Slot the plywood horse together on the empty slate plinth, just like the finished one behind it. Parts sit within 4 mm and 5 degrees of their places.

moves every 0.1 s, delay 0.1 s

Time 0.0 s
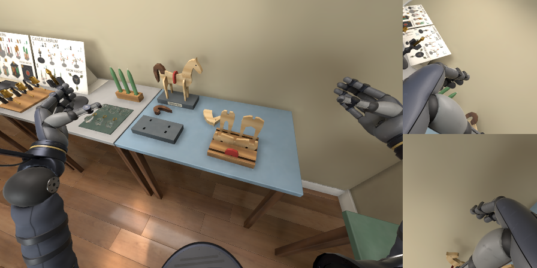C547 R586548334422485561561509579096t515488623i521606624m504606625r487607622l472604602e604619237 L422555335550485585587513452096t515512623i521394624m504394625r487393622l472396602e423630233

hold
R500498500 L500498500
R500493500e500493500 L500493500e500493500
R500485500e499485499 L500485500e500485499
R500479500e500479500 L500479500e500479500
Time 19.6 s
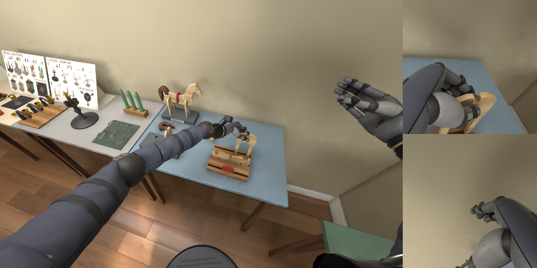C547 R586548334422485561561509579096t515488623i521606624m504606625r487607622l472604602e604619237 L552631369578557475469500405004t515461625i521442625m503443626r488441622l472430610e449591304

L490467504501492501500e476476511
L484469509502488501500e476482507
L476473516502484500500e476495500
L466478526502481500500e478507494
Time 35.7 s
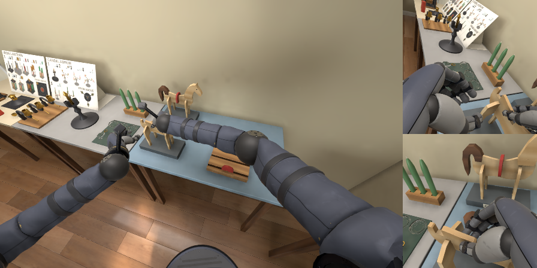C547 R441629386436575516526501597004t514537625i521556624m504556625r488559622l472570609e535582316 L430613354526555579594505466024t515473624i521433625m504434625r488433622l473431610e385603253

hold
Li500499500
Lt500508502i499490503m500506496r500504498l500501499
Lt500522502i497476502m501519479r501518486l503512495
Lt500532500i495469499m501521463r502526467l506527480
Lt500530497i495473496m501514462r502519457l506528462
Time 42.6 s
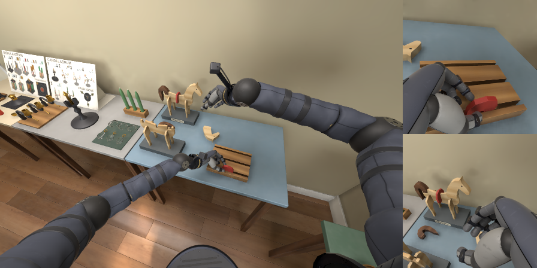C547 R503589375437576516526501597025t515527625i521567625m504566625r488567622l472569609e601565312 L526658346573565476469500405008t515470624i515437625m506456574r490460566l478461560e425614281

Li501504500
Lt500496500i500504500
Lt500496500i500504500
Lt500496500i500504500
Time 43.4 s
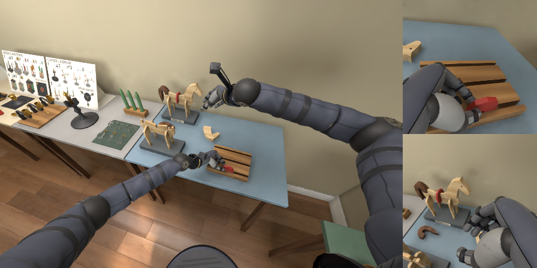C547 R503589375437576516526501597025t515527625i521567625m504566625r488567622l472569609e601565312 L526658346573565476469500405000t515465624i516444625m506456574r490460566l478461560e425614281

L500497500m500500497r500500497
L500492500m500500497r500500497l501500498
L500484500m500500497l500500498
L500477500m500500497r500500497l500500498e493493505
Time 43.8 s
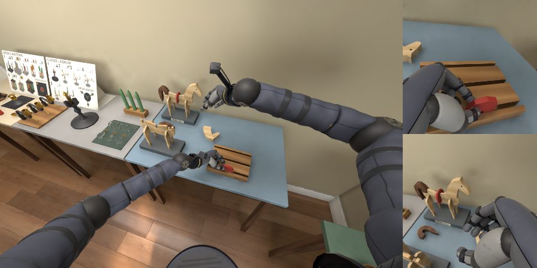C547 R503589375437576516526501597025t515527625i521567625m504566625r488567622l472569609e601565312 L526656346573565476469500405000t515463624i516444625m506456570r491460562l479461556e424614281

L498471501m500500497r500500497l500500498
L496467503499498502500
L491462508498495504500m500500497r499499498l500499498
L483458514498490506500
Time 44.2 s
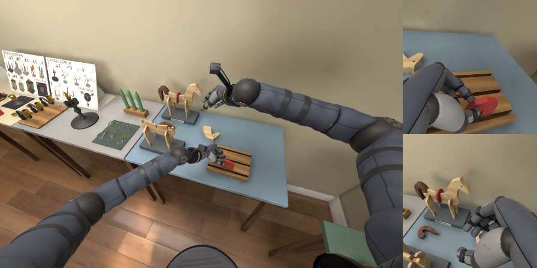C547 R503590375437576516526502597025t515527625i521567625m504566625r488567622l472569609e601565312 L525645346572565477470499405000t515463624i516444625m507456567r491460559l479461554e421611283

L474457521497485507500m500500497r500499498l500499498
L468459525497481508500
L462464528498478508500
L458469530499475507500t502488496m500499499r499498499l500499499
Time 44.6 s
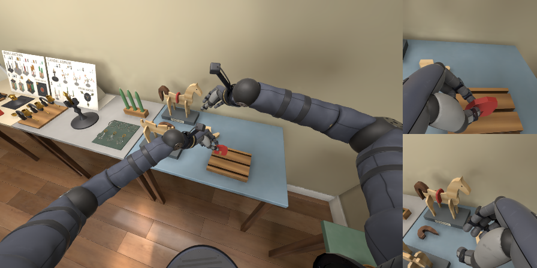C547 R503590375437576516526501597025t515527625i521567625m504566625r488567622l472569609e601565312 L515627355569572489491493401000t515463624i516444625m507456564r490459557l478459551e417606286

L455474529499473505500e492491505
L452477527500471504500e492493503
L449479525502470502500e492496500
L448481522503470501500e493498498
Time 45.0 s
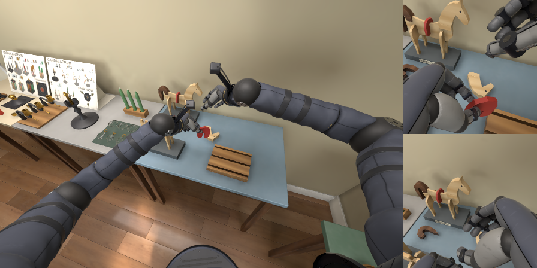C547 R503589375437576516526502597025t515527625i521567625m504566625r488567622l472569609e601565312 L495615368562577514530493405000t515463624i516444625m507455563r490458556l478458551e413603288

L447484518504470500500e494500496
L445486515505469499500e494502494
L444489510507469498500e494505491
L443495506508469497500e494508488
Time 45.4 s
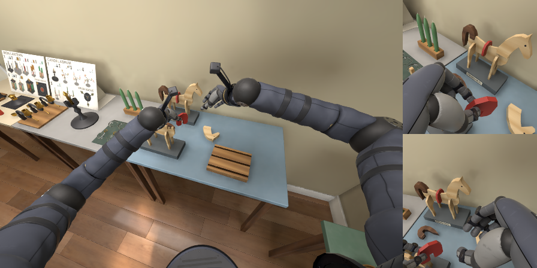C547 R503589375437576516526501597025t515527625i521567625m504566625r488567622l472569609e601565312 L471607377549575544569498428000t515463624i516444625m507455563r490457556l478458551e410602286

L448502503508471497500e495509487
L456509500507476497500
L470516499505483498500
L484519499502491499500
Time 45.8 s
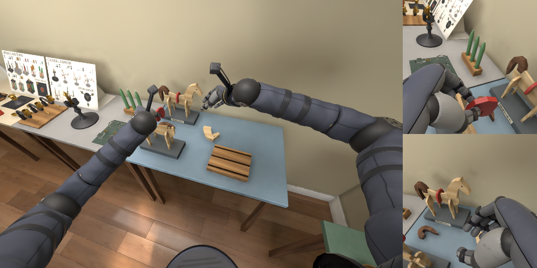C547 R503590375437576516526501597025t515527625i521567625m504566625r488567622l472569609e601565312 L448607379529566569592500462000t515463624i516444625m507455563r490457556l478458551e408606281

L494516500501496500500
L499511500
L501506500
hold
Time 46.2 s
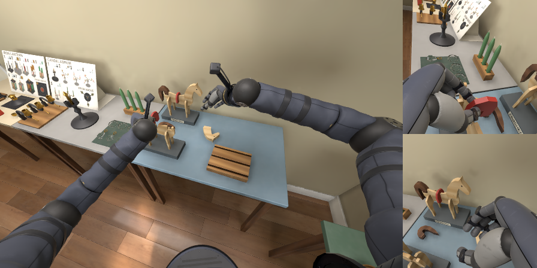C547 R503590375437576516526502597025t515527625i521567625m504566625r488567622l472569609e601565312 L443613379523564573595500470000t515463624i516444625m507455563r490457556l478458551e408609277

hold
hold
L500501499500499499500
L501503499502498499500
L501505499502497499500
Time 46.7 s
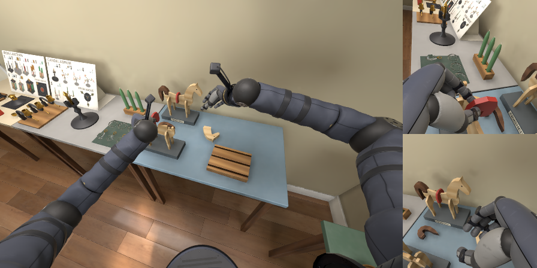C547 R503590375437576516526501597025t515527625i521567625m504566625r488567622l472569609e601565312 L443614379523564573596500470000t515463624i516444625m507455563r490457556l478458551e409609277

L500506499501498499500
L500506500
L499506500
L500506500
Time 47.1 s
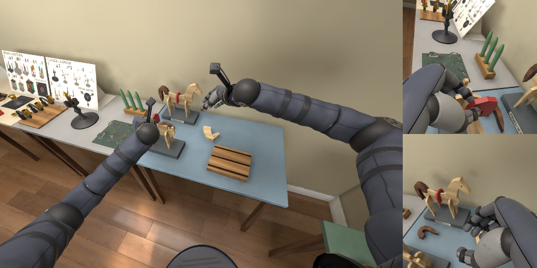C547 R503590375437576516526501597025t515527625i521567625m504566625r488567622l472569609e601565312 L444616379521563575596499473000t515463624i516444625m507455563r490457556l478458551e410611276

L500505500e498500499
L500505500e498499500
L500505500
L500506499
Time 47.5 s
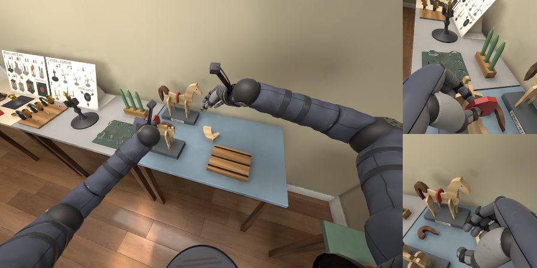C547 R503590375437576516526501597025t515527625i521567625m504566625r488567622l472569609e601565312 L444619379521563575596499473000t515463624i516444625m507455563r490457556l478458551e409611276

L500506499
L500506500
L500506500
L500505500
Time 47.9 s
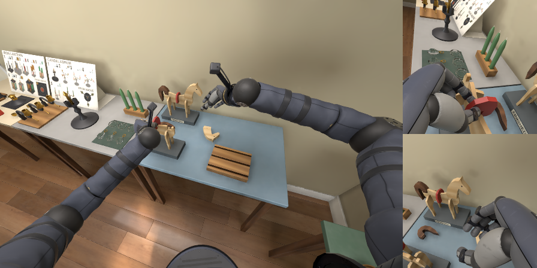C547 R503590375437576516526501597025t515527625i521567625m504566625r488567622l472569609e601565312 L444621379521563575596499473000t515463624i516444625m507455563r490457556l478458551e410612275

L500505499
L500505499
L500505500
L500505500
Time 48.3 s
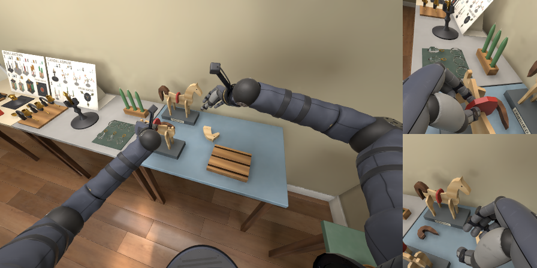C547 R503590375437576516526501597025t515527625i521567625m504566625r488567622l472569609e601565312 L444624379521563575596499473000t515463624i516444625m507455563r490457556l478458551e410612274

L500506500
L500506500
L500505500
L500505500
